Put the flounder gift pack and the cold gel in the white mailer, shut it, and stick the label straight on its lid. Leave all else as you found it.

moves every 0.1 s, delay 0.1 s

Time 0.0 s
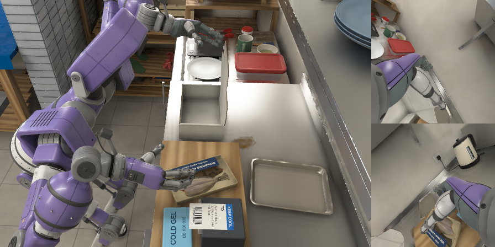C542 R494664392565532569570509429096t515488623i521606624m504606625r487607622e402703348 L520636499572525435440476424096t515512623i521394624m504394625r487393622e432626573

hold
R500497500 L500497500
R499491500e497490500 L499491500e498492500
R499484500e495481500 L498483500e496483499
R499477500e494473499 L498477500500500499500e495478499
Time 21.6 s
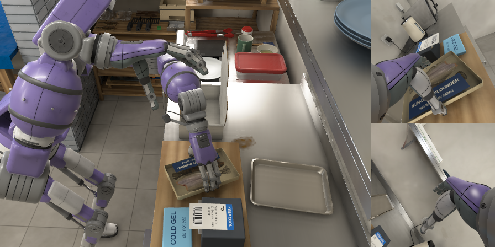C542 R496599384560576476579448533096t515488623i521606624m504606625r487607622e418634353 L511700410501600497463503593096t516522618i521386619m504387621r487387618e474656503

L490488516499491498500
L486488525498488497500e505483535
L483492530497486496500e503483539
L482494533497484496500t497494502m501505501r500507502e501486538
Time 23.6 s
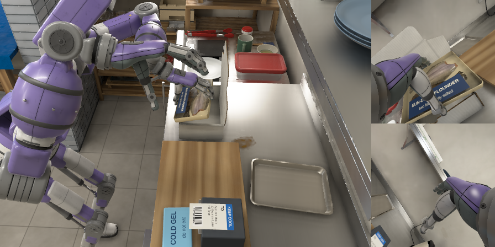C542 R496599384560576476579448534096t515488623i521606624m504606625r487607622e419634353 L509689489535594497407535510096t515522618i521386619m504387621r488387618e458649570

L510507521500494499500
L505504510500497499500t498494502i500506502r500507503
hold
L500500500
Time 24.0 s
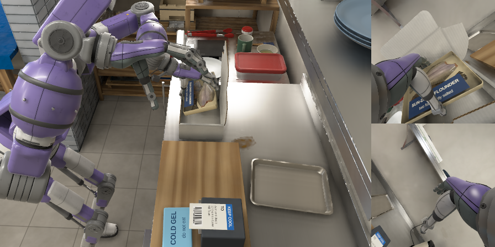C542 R496599384560576476579448534096t515488623i521606624m504606625r487607622e419634353 L513690497538593499407538502096t515522618i521386619m504387621r487387619e455650573

Lr500509503
L500502499
L502510499500500501500
L505520499
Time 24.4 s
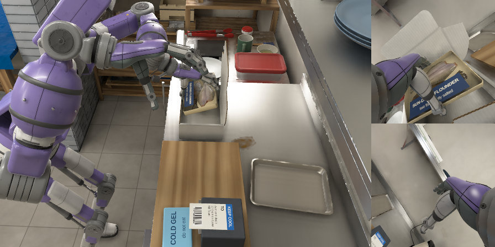C542 R496599384560576476579448533096t515488623i521606624m504606625r487607622e419634353 L513692497537593499407537502096t515522618i521386619m504387622r487388619e456651572

L506524499500501502500
L505524499500501503500
L504521499500500503500e503506497
L502516499500500504500
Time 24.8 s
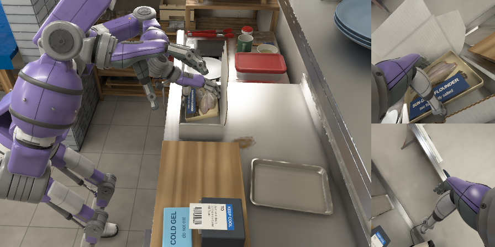C542 R496599384560576476579448533096t515488623i521606624m504606625r487607622e419634353 L515702497534594499406534503096t515522618i521386619m504387622r487388619e457656571

L501511500500500505500
L500508500500500505500
L500506500500500505500
L500505500500500505500
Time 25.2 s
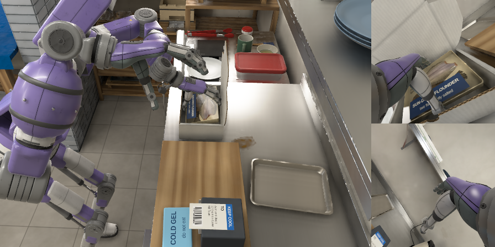C542 R496599384560576476579448533096t515488623i521606624m504606625r487607622e419634353 L516707497526596499404526503096t515522618i521386619m504387622r487388619e458657570

L500505500500500505500
L500507500500500505500
L500509500500500505500
L500510500500500505500
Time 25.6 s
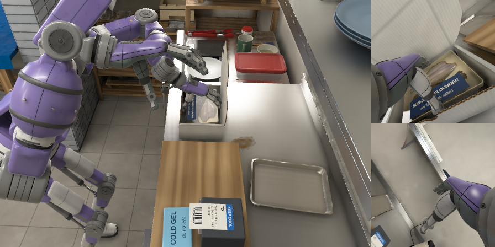C542 R496599384560576476579448534096t515488623i521606624m504606625r487607622e419634353 L515710497520598499402520503096t515522618i521386619m504387622r487388619e458657570

L500511500500500503500
L500513500500500502500
L500513501500500502500e501502498
L500511501
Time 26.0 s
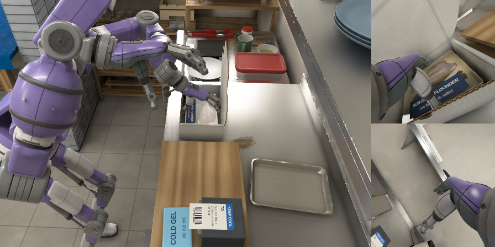C542 R496599384560576476579448533096t515488623i521606624m504606625r487607622e419634353 L515716497515599499401515503096t515522618i521386619m504387622r487388619e459659569

L499506500500500501500
L499503499
hold
hold
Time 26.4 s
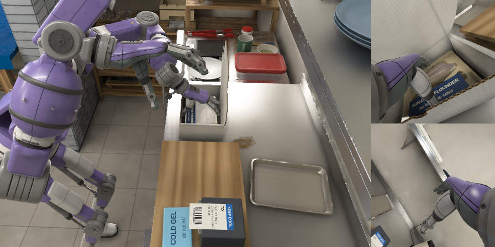C542 R496599384560576476579448533096t515488623i521606624m504606625r487607622e419634353 L515717497513599499401513503096t515522618i521386619m504387622r487388619e459659569

Lt502496502i500504502m499503501r501507502
Lt499499501i500501501m500501501r500502501
Lt500501500i500499500m500499500r500499500
Lt499501500i500499499m501499499r500499499
Lt504502499i500499499m501498498r500499499
Lt499502498i500498498m500497497r500498498
Lt500503497i500498498
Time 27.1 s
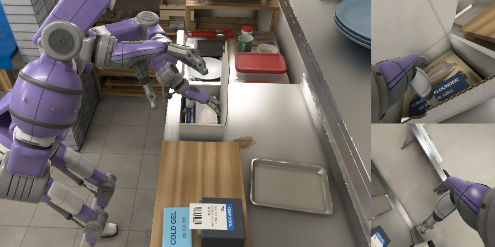C542 R496599384560576476579448533096t515488623i521606624m504606625r487607622e419634353 L515718497513599499401513503096t516523617i521383617m504386621r487385617e459659569

Lt499504497m500497497
Lt498504497m500497498
Lt498505497
Li500501500m501496498
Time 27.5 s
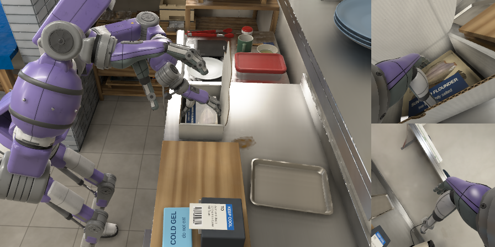C542 R496599384560576476579448533096t515488623i521606624m504606625r487607622e419634353 L515718497513599499401513503096t514523616i521381616m504384619r487383616e459659569

Lt500506497
hold
Lt501505497i500498499m500497499r500502501
L500499500500500498500t502499500i500501500m499500500r500503501
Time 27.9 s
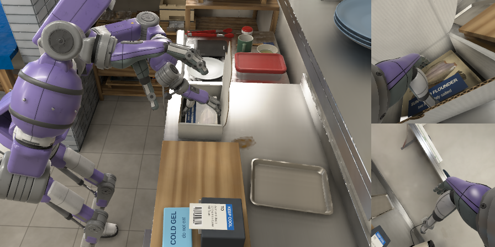C542 R496599384560576476579448533096t515488623i521606624m504606625r487607622e419634353 L515718497513599499401513503096t514524616i521382616m505384619r487383616e459659569

L499497500500500496500t501494503i500504502m499502501r500504501
L499496500500500496500t501491504i500505502m500503500
L499495500500500496500t500493503r500502501
L500491501500500496500t498500500i500500501m501501501r501500500
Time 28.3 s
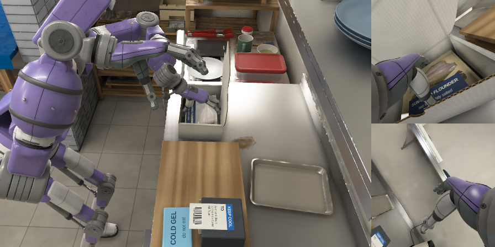C542 R496599384560576476579448533096t515488623i521606624m504606625r487607622e419634353 L515716496519598499402519503096t515522617i521384617m504385619r487384616e459660569

L500487501500500496500t499503499i500498500m500500501
L501483500500500496500
L501481500500500496500t500502499
L501479500500500494500t501500500m500497498r500496497
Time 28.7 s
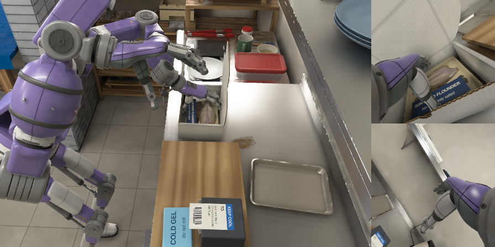C542 R496599384560576476579448533096t515488623i521606624m504606625r487607622e419634353 L515708497526597499403526503096t515525616i521382617m504384620r488384616e458658570

L500478500500500492500t501500500e498491503
L498475500499500490500m500497498
L497471500499500489500
L497472500500500490500
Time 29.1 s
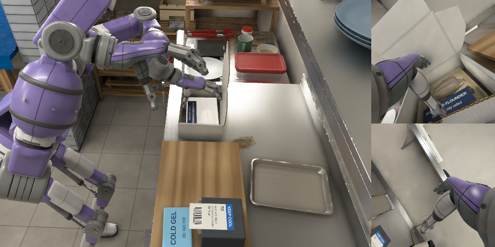C542 R496599384560576476579448533096t515488623i521606624m504606625r487607622e419634353 L515698497538592498408538503096t515525616i521382617m504381618r488380613e456655572

L497478500500500492500
L498487500500500495500
hold
hold
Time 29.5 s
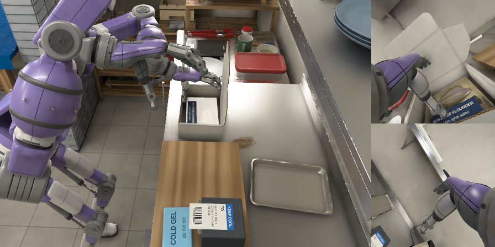C542 R496599384560576476579448534096t515488623i521606624m504606625r487607622e419634353 L515692497546589498411546503096t515525616i521382617m504381618r488380613e456654573

hold
Rt500499500i500502500
Rt500493497i500508496m500504498r500502499
Rt500485492i500517490m500513493r500509495
Rt501480487i500520486m500518488r500515491
Rt500483486i500518485m500518486r500516489
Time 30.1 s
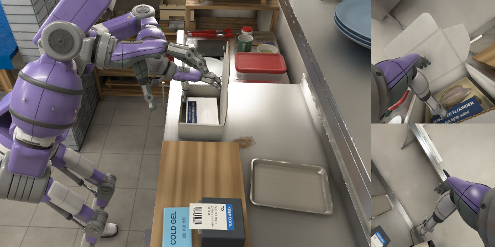C542 R496599384560576476579448533096t515477618i521615620m504615621r487612619e419634353 L515692497545589498411545503096t515525616i521382617m504381618r488380613e456654573

Ri500509491m500512490r500515488
Ri500505495r500510491
Ri500502498
Rm500501499
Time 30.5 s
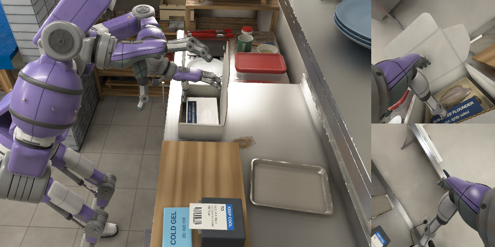C542 R496599384560576476579448533096t515464606i521629608m504630609r487630605e419634353 L515692497545589498411545503096t515525616i521382617m504381618r488380613e456654573

R500506499499498500500t500501501i500498501m500499500r500498502 L499498506500501500500
R500517497498495501500t500504503i500495503m500498501r500498502 L496496516500502501500e484496517
R500530495496491502500t500501501i500499500m500499500 L494494529500503502500e471495528
R499542493494487503500t500505504i500498501m500498501 L493492540500504502500e457495537
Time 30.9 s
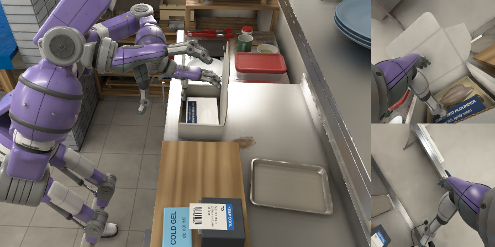C542 R496606383561576478577451541096t515466608i521626609m504629609r487629606e415639351 L513690503544590497410544505096t515525616i521382617m504381618r488380613e449652579

R499550491493484504500t500509507i500496503m500497502e473528488 L494492549499505503500
R500554491492482505500t500511507i500494504m500496502 L496494553499505503500
R501557490491480506500t500496497i500503499m500501500 L499498557500505503500
R500553490492479505500 L503499557500505502500
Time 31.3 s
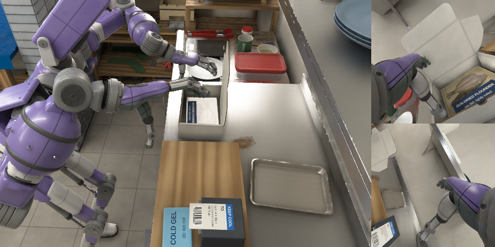C542 R496629379561578485565462566096t515474614i521623611m504626611r487629606e403650347 L511688526540591493409541512096t515525616i521382617m504381618r488380613e425654594

R500552490491479505500 L506503557500505503500
R501551491490479505500i500501499 L509504556500506504500
R501550491491479505500 L517504554500507504500
R501551491491478506500 L527504550500508504500
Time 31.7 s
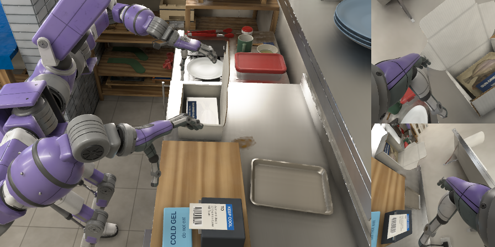C542 R496649376559580492546475585096t515466608i521628609m504628610r487629606e397653346 L514689548535593490409537519096t515525616i521382617m504381618r488380613e411656598

R501553490490479506500 L532503542500507503500
R502556490490479505500 L533504535500506502500
R501557491491481504500 L528504528500504502500
R501558491492482504500 L521503521500503502500
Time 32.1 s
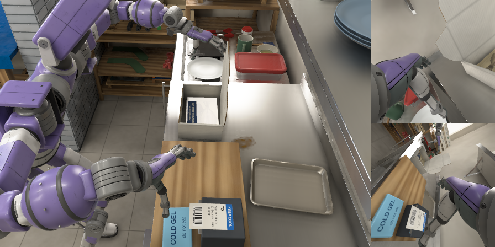C542 R496673372554584499518490598096t515466608i521628609m504628610r487629606e399655346 L527691565530594486410533527096t515525616i521382617m504381618r488380613e420655596

R500554492493486504500 L513501513e513496496
R500548495495490503500
R500540497497494501500 L501500501
R500530498498497500500
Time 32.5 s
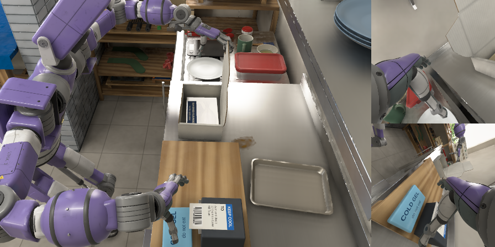C542 R496695369550586502499499600096t515466608i521628609m504628610r487629606e403657346 L531691570528595485410531529096t515525616i521382617m504381618r488380613e423654594

R500518499499499500500
R500507500
hold
hold
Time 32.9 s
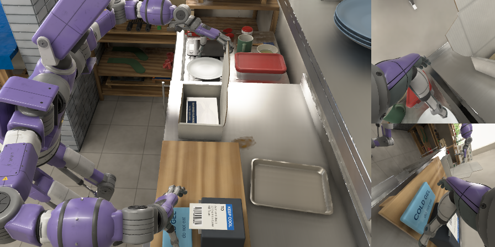C542 R496702369550586502497500600096t515466608i521628609m504628610r487629606e403657346 L531691570528595486410532529096t515525616i521382617m504381618r488380613e423654594

R500507500
R500515501501500500500
R501519501
R501516501501500500500
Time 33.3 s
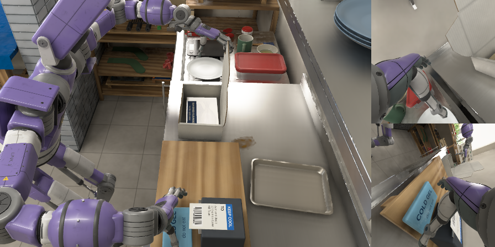C542 R496706369550586502497499600096t515466608i521628609m504628610r487629606e403658346 L531691570528595486410532529096t515525616i521382617m504381618r488380613e423654594

R500510501
hold
hold
Rt500502502i500498502m500498502r500497502
Rt500508507i500492507m500492507r500492507
